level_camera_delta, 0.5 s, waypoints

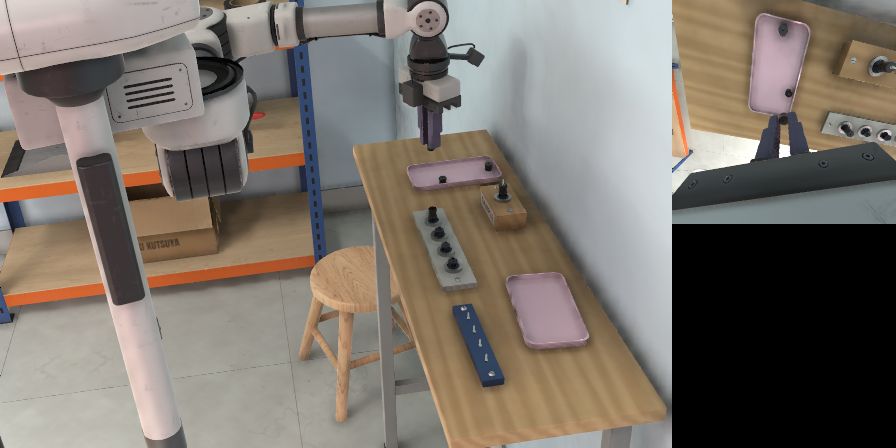R 115 686 1373, 1 100 1, 54 1 -84, 13. Base. Camera 1579, -4 52 85, 100 7 0

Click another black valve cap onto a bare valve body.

R497501353499492500497 B500500500
